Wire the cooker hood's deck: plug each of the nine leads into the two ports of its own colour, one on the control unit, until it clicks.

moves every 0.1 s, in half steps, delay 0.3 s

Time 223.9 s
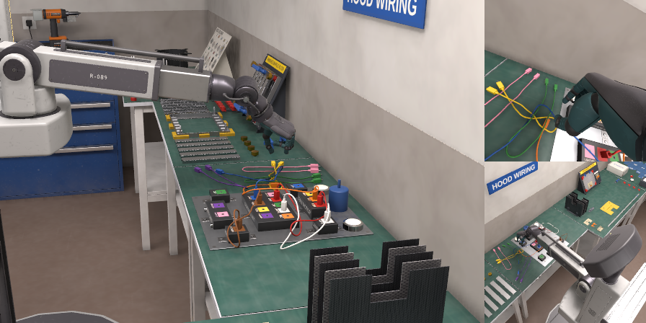C520 R529644679495596529600505500013t516525622i515569623m506536587r492532578l482532570e479592659

R524510551514556491500
R524512551512556492500
R524512551512556490500
R524514551512556488500
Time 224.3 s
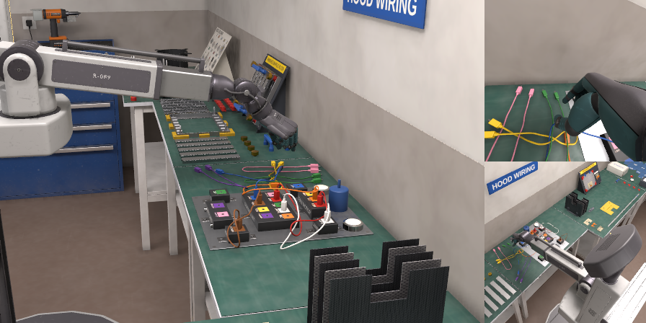C520 R535645693515592537590503457013t516525622i515569623m506536587r492532578l482532570e477596679

R524516549510554488500
R524518549508554488500
R524520547508556488500
R522524545505556486500
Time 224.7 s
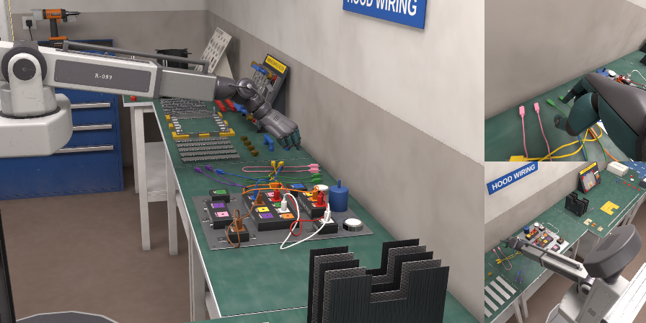C520 R540648702534587535569502428013t516525622i515569623m506536587r492532578l482532570e478600694

R522528543503556486500
R522534539501552486500
R519536527502540490500
R517538515502524494500
